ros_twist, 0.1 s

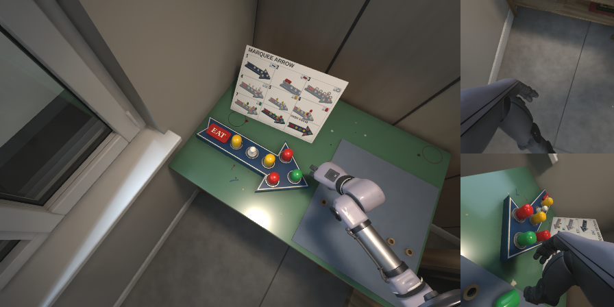R 321 -406 940, 11 -40 -91, 83 54 -14, 53, tips 15 13 124, 24 81 125, 5 81 125, -11 40 66, -27 38 59. L -167 256 660, -79 -9 -61, -61 -3 79, 96, tips 15 12 123, 26 -105 124, 5 -106 125, -16 -106 122, -40 -102 103. Base. Camera 214 -15 1733, 35 -10 -93, -27 -96 0

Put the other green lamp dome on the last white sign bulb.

right_twist: {linear: {x: -0.032, y: -0.043, z: -0.014}, angular: {x: -0.26, y: 0.00, z: 0.68}}
right_gripper: {position: 0.053}
right_thumb: {thumb_x: 0.000, thumb_y: 0.000, thumb_z: 0.000}
right_index: {index_x: 0.000, index_y: 0.000, index_z: 0.000}
right_middle: {middle_x: 0.000, middle_y: 0.000, middle_z: 0.000}
right_ring: {ring_x: 0.000, ring_y: 0.000, ring_z: 0.000}
right_little: {little_x: 0.000, little_y: 0.000, little_z: 0.000}
left_twist: {linear: {x: 0.000, y: 0.000, z: 0.000}, angular: {x: 0.00, y: 0.00, z: 0.00}}
left_gripper: {position: 0.096}
left_thumb: {thumb_x: 0.000, thumb_y: 0.000, thumb_z: 0.000}
left_index: {index_x: 0.000, index_y: 0.000, index_z: 0.000}
left_middle: {middle_x: 0.000, middle_y: 0.000, middle_z: 0.000}
left_ring: {ring_x: 0.000, ring_y: 0.000, ring_z: 0.000}
left_little: {little_x: 0.000, little_y: 0.000, little_z: 0.000}
cmd_vel: {linear: {x: 0.000, y: 0.000}, angular: {z: 0.00}}
